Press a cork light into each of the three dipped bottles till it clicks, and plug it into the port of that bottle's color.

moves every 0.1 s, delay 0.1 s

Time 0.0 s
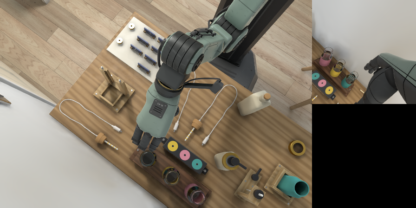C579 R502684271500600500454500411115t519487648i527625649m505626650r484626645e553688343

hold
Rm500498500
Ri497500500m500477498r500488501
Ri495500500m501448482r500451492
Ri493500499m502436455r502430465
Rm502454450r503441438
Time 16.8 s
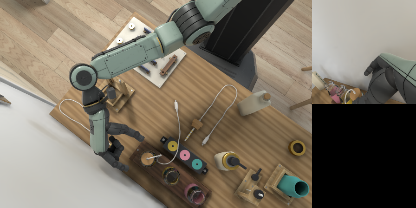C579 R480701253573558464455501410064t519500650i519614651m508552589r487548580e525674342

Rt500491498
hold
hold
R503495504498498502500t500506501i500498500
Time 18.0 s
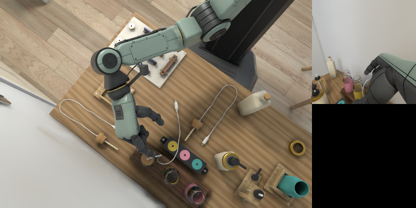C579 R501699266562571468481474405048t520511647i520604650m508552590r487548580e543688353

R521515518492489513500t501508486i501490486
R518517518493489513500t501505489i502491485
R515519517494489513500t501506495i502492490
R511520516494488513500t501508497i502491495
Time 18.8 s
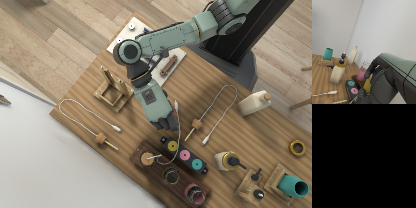C579 R513716281539587469528457414015t522532629i523581631m508552590r487548580e555693360

R501522512496488514500t500500499
R500521511496488514500t500498500
R500521510497487513500t501502499i501496498m500500498r500500499
R500521509497487513500t500501500i500499500m500501500r500500501
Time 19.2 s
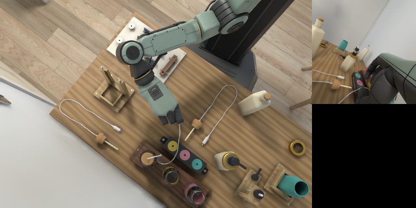C579 R513725286526591469549459423014t522532628i523579631m508552590r487548580e556693361

R500520508497487513500i500499500r500499500
R502518507498487513500t500501501i500502501m500500501r500500501
R504516505498487513500
R507514502499486512500i500501500
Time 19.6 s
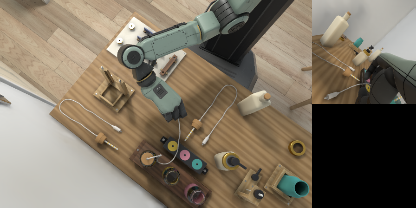C579 R513734289514594469571468437013t522533629i523577630m508553590r487548580e557693360

R509511500499485512500
R510509499499485512500r500500499
R511510499500486511500
R508513500500486510500
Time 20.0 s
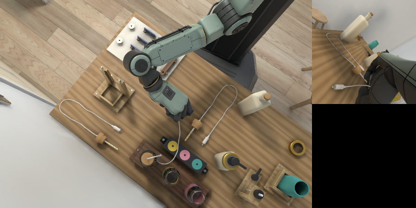C579 R516740290503595468588482455012t522534629i524578630m508552590r487548580e559694360

R504516502500487508500
R501516503501490506500
R499514502501493504500
R499508501
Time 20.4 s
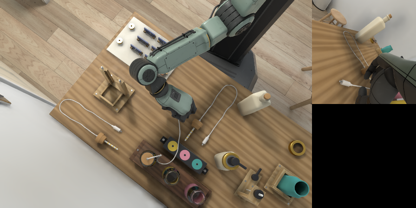C579 R518748291496595469597495474012t522534629i523578630m508552590r487548579e560694358

hold
hold
R502504506500500501500
R503510511
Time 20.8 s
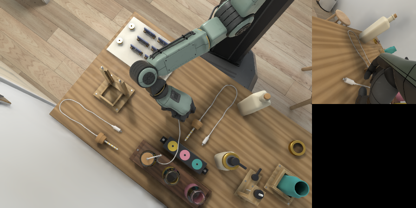C579 R518749291496595469597496476012t522534629i523578630m508552590r487548579e561694359

R503513511
R501514508
R500513505
R500510502
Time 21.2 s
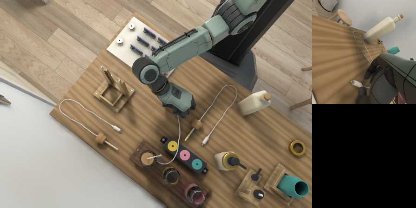C579 R519755295495595469597497476012t522534629i523578630m508552590r487548579e563695361

R501509501
R501508501
hold
R500502500
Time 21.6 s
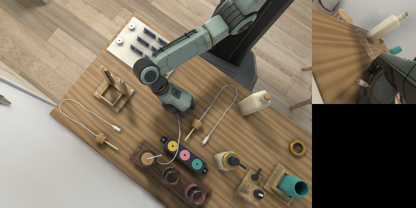C579 R519758296495595469597497476012t522534628i523578630m508552590r487548579e563695361

hold
hold
Rt500503501i500497501
Rt500504501i500496501
Rt500504500
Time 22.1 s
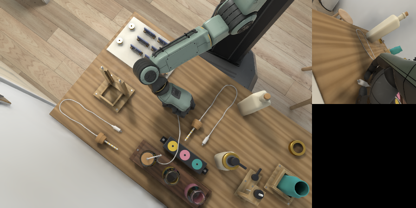C579 R519758296495595469597497476009t522537629i523577630m508552590r487548579e563695361

Ri500495500
R500503500
Rt500501500i500495500
Rt500502500i500496501
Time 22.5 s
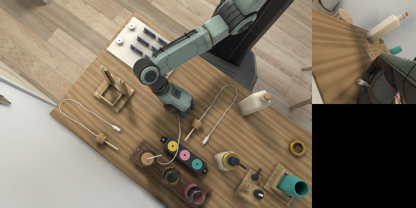C579 R519758296495595469597497476004t522539628i524572630m508552590r487548579e563695361

Ri500496501
Rt500503500i500496501
Rt500499500i500500501
Rt500501499i500498499m500500498r500500499
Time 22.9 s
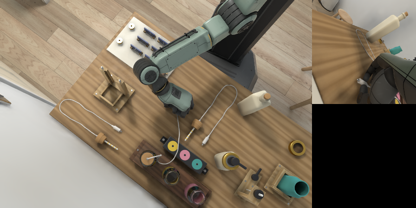C579 R519758296496595469597497476001t522541629i524570630m508552590r487548579e563695361

Rt501504498i501497498m500499496r500500496
Ri501496498
Rt501505498i501495499m500500496r500500496
Rm500500496r500500497
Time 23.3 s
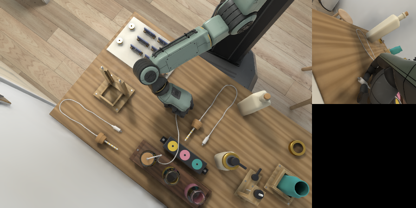C579 R519758296495595469597497476000t522542627i525569629m508552585r487548575e563695361

Rm500500496r500500497
Rt500504499m500500496r500501497
R500500500501501500500m500500496r500501497
R500496498501504501500
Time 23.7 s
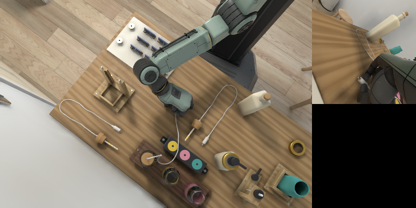C579 R519758296495595470597497475000t522542628i525569630m508552580r487549571e563695361

R500492495502508502500i501494498m500501497r500501497
R500490493503512503500t500503499i500496498
R500490491504515504500t500501500i500498499m500502499r500502499
R501490489504516505500m500501501r500501501
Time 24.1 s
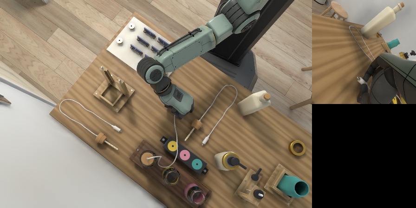C579 R518755294488596475592502462000t522542628i524569630m508553577r486550569e566696362

R502491488502517506500m500500502r500500502
R502492489501517505500m500499503r500499502
R503493489500517505500t500503499i500497498
R504493489500517506500t500502500i500497499
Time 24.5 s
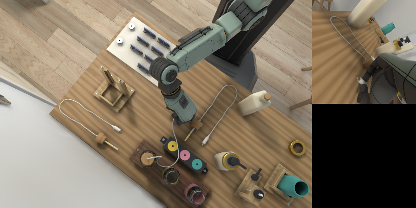C579 R518751289475595484579510439000t522542628i524569630m508553580r487550571e572697365

R504493489499518506500t500503499
R504494489498517505500t500502499
R503495490497517505500t501503499i501497498m500500499
R503494490496517505500i501496498m500501498r500500499
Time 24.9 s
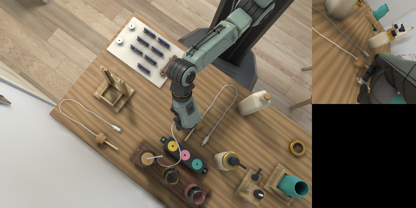C579 R520748284464593491559515420000t522542628i524569631m508553580r487550571e579697370

R504494490495517505500t500503499
R504494489494517504500t500502499i500497498
R503495489494517504500t500503499
R502495489494516504500i501496498r500501499
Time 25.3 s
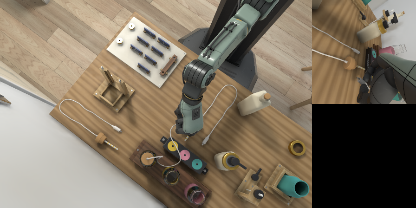C579 R521745279455589496531511406000t522542629i524568630m508554578r487550570e584697376

R502496490493516503500t500504498m500500499
R501496490493516502500t500505498i501495497m500500498r500501498
R501496491493515502500
R500496491493515501500
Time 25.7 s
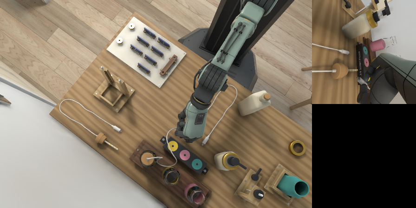C579 R521743275452588499509504400000t522542628i525568630m508554577r486551568e586697378

R499497491492514501500t500506498i501494497m500500499
R498497490492513501500
R498498491492513500500
R496497491492514499500
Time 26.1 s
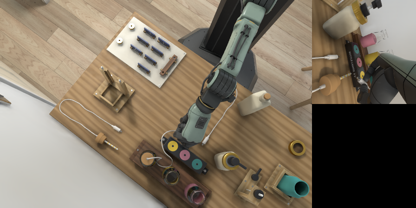C579 R520742270451587499485490402000t522542628i524568631m508554576r486551568e585697379

R495499492492514499500
R494500492491513499500
R493501493491513498500
R492502494491514497500
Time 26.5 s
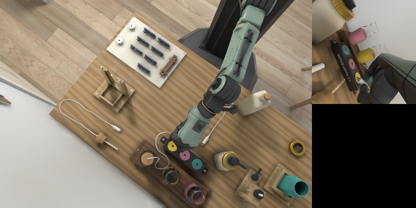C579 R518742267452588498467480408000t522542628i524568631m508554576r486551568e584697378

R491504495491514497500
R492507497492513497500
R494507499493510497500
R496506499495507498500t500503499i501495498
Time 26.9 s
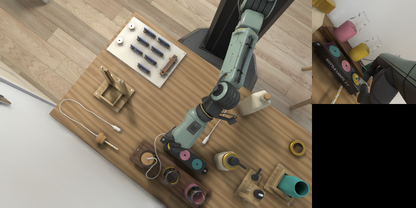C579 R514744265457590496446470421000t522542628i524568631m508554576r486551568e583697375

R498504500497504499500i501496498
Rt500502500m500500502r500500501
Rm500500503r500499502
Ri500497498m500499504r500499503
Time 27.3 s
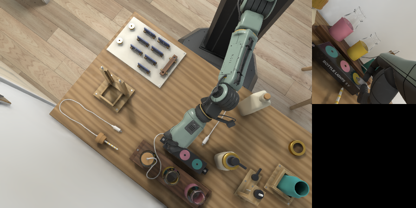C579 R514745265457590495443469424000t522542629i525568631m508554578r487551569e583697375

hold
R500503500499500498500
R499508501497499495500t500502499m500500502r500499502
R499510501496498494500
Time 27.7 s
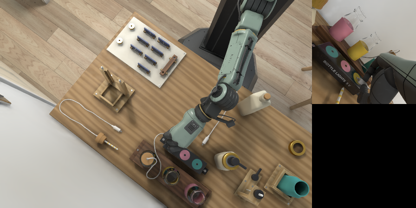C579 R514747265460592493443469424000t522542629i524568631m508553580r487550571e583697375

R500509501497498495500
R500507501496497494500
R500506501493496491500
R499506501492496488500
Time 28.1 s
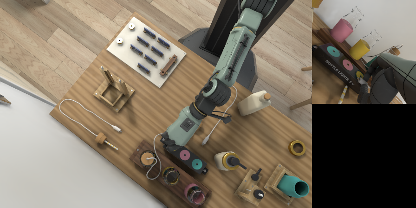C579 R514749265469594485443469424000t521542628i524569630m508553582r487549573e583697376

R499505501492495488500t501502500
R500505500492495489500
R500505500492496489500i501496499m500500499r500501499
R499504501492496488500t501503499m500500498r500501498
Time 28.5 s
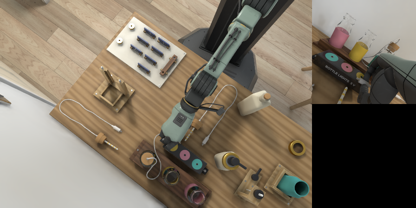C579 R514750265486595471443469424000t521542628i524569630m508553582r487549573e585697377

R499504501492495488500m500501497
R500504500492495488500r500501498
R500504500491495488500
R500504500491495487500
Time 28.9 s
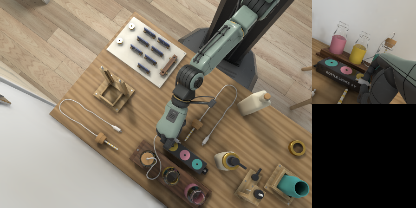C579 R515750264508590457443469424000t522542628i525569630m508554579r486551570e583697374

R500504500491494486500
R500504500490494486500
R501504500490494485500
R501504500490494485500
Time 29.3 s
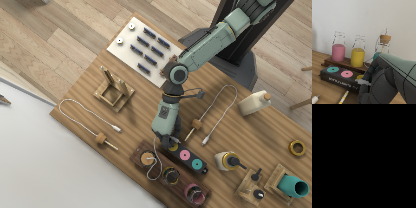C579 R515750264530578446443469424001t522542628i525569630m508554579r486551570e578697370

R501503500491495487500
R501503500494496492500
R501502499498498497500
hold
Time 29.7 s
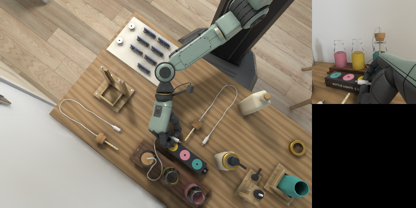C579 R516750264542568440443469424001t522542628i525569630m508554579r486551570e574697367

hold
Rt501506498i501494498r500499500
Rt502515493i502486493m500499501r500499501
R501501500t503524486i504478486
R501500500t504527483i505475483m500500499r500500499
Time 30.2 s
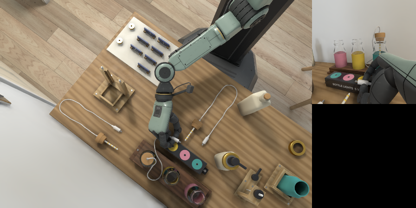C579 R516750263542569440443469424000t522542628i525568630m508553579r487550570e574697367

R502498499499498502500m500501498r500501498
R502495498498496505500t504523487i504479486m500501497r500501497
R503492497496494508500t504519490i503482489m500500497r500501497
R505492496495492511500t503516492i502485492m500501497r500501497
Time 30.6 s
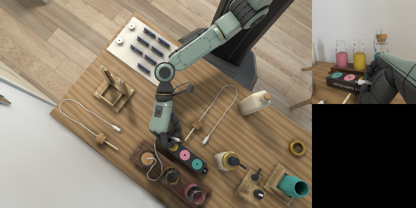C579 R516749263541569441446466423000t521543628i525567630m508554577r486551568e574697367

R507493495495491512500t503514493i502487493
R507493494494490513500t503513494i501488493r500501500
R507493494494490514500i500488493m500500501r500500501
R507494494494490514500
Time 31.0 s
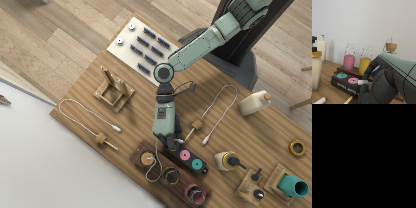C579 R519746261536572440465451420000t521543628i525568630m508555574r486552566e572697366

R507495494494490513500t503516492i503485492
R506495494494490513500t503513494i503487494
R506495494494490513500
R506495495494490513500i501487493
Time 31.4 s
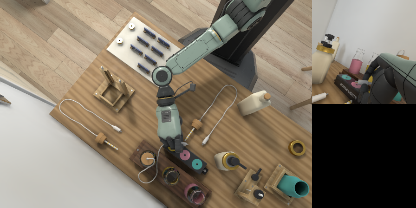C579 R522743258528574438492438422000t521543628i527568631m508555575r486552567e570696364

R505495495494490513500t503516492i500485491r500500501
R504495495494490513500t504519490i501482489
R504495495494490514500t503515493i503485492r499500500
R504496495494490514500t503513494i503487493
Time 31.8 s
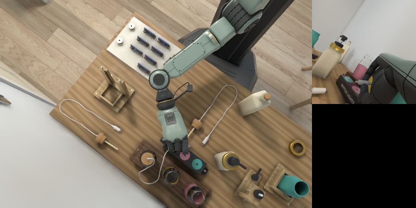C579 R524741256522573436517432429000t521543628i525568631m508555575r486552567e567696361

R504496495494490513500t503515493i503486492
R503495495494490513500
R502495496495490513500t503513494i499487493r501500500
R503496496495489513500t504514493i498486492
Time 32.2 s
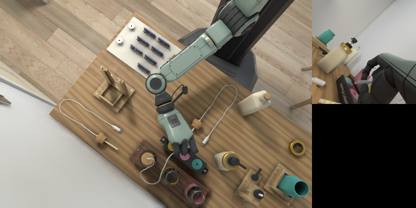C579 R525739253517571432539432438000t520544628i530567631m508555575r486552567e564695359

R502496496494489514500i498486492
R502496497494490514500t504513494i502486492
R503496497495490513500t503517492i503484490
R503495496494490513500t503515493i503485491
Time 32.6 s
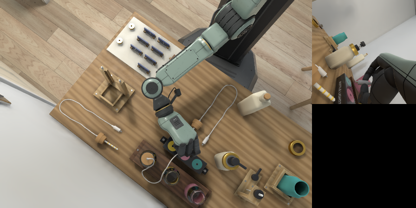C579 R526737252513569429562438452000t521543628i525568631m508555575r486552567e561694356

R503497496494490513500t503514494i501487492
R505498496495490513500t504516492i501484490
R506499495495490514500t504514493i502487492
R507500494494490514500t504515492i501485491
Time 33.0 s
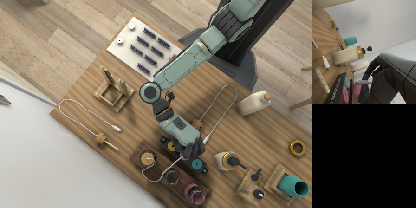C579 R527736250510565425580450468000t520543628i526568631m508555575r486552567e558693353

R508501493494490513500t504518491i502483489
R509502492494490513500t504515493i500486491
R510503491494490513500i497487492
R512505489495490513500t505513494i501487493
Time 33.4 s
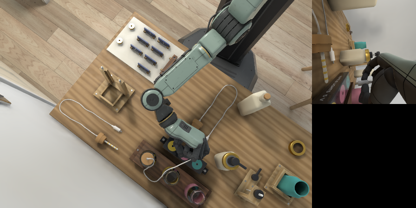C579 R531736246509560420593466485000t519544628i526568631m508555575r486552567e557692350

R512507488495491513500
R511508488495492511500
R508508491497494508500
R505508494498495506500
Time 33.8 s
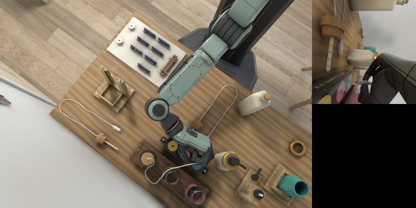C579 R536739241509555417599485501000t521543628i524568631m508555575r486552567e557691346

R502505498
hold
hold
hold
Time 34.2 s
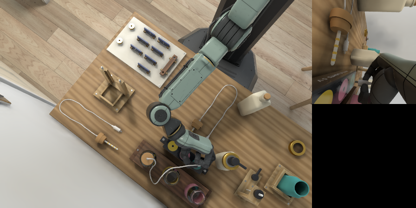C579 R537741239510554416599490506000t521543628i524568631m508555575r486552567e557690345

hold
hold
R500503499502500497500
R499505498503500494500
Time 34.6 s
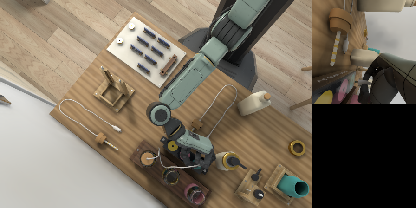C579 R537741239510554417599489505000t521543628i524568631m508555575r486552567e556690344

R499505498502500495500
R499505500
R500504501
R500504501
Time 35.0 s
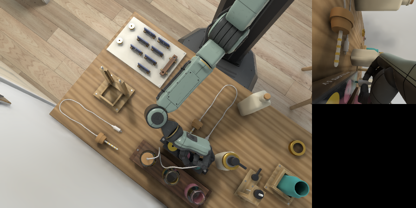C579 R537743239514555418598483505000t521543628i524568631m508555575r486552567e554689342

R500506500t504516492i504484490
R500507500500500499500t504519490i504481488
R500508500499500498500t505521488i505479486
R499509500499500497500t506524487i505477485
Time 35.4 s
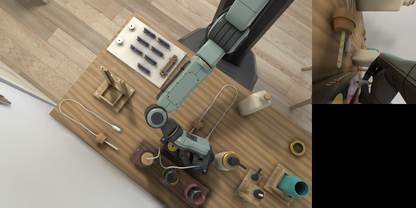C579 R537744239514555418598482505000t519544628i524568631m508555575r486552567e553688341

R499510501499500497500t507525485i506475483
R499511501500500496500t507526485i506474482
R499513500500500496500
R499510499500500497500
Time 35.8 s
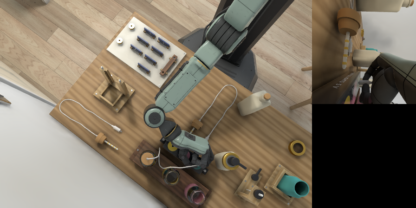C579 R537746239517553417597477506000t518545627i524568631m508555575r486552567e550686339

R500506500500500501500
R500503500499500504500
R500500500499500504500
R500498500500500503500
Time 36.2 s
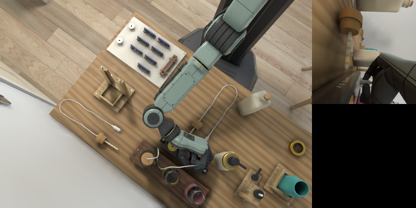C579 R537746239517552416597478506000t517545626i524568631m508555575r486552567e551687340

R500498500
hold
hold
Rt507523487i505476484m500499501r500499501
R500500500t505510494i502489492m500499506r500498505
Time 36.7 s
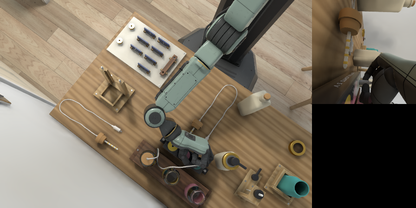C579 R537746239516553416598480506000t519545627i525568631m508555575r487552567e552688341

Rt504495500i499504498m500500509r500497509
Rt504489502i499510500m500499512r500500508
R500501500t503489502i498511500m500499508r500499507
R500500501i499509501m499499505r500499505
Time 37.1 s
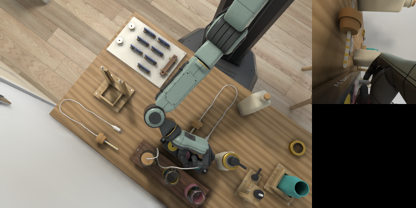C579 R537746239515553416598480506007t522538628i524575630m508553586r487550576e552688341

R500496505t500498500i500502500m499500503
R500492510m499500502
R499486516t500501500m500500501
R499481521
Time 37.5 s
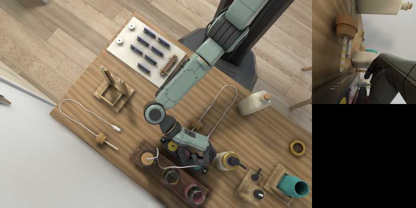C579 R536742244515553417598481506013t522533629i523579630m507552590r487548580e555690345

R499482520
R499486515
R499493508m500500499
R500498502
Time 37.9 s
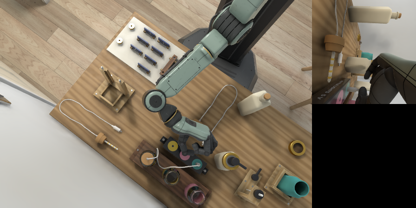C579 R536736251515553416598481506013t522534629i523579630m508552590r487548580e558692351

hold
hold
R500497504502502500500
R499494509504505501500
